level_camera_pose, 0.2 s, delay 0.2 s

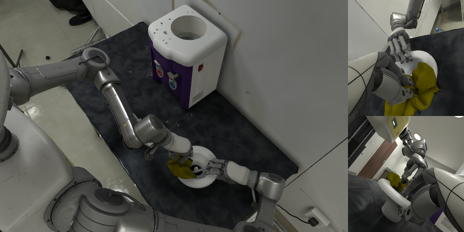R 160 1022 358, -63 72 28, -66 -69 28, 16, tips 16 34 133, 26 66 136, 7 66 136, -11 71 132. L 35 984 402, 1 100 0, -100 1 9, 3, tips 16 -37 135, 26 -53 135, 5 -60 136, -12 -53 132. Base. Camera 1088, 1 85 52, 100 -1 0
R540755339437572528434431528016t500500500i500500500m500500500r500500500 L509746351501600500400501509003t500500500i500500500m500500500r500500500 B500500500

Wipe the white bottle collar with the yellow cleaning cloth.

R540755339436572528434431529001t504534486i497479492m499488495r500494499 L510747336500600500400500509000t505462482i493521489m501512493r500501499
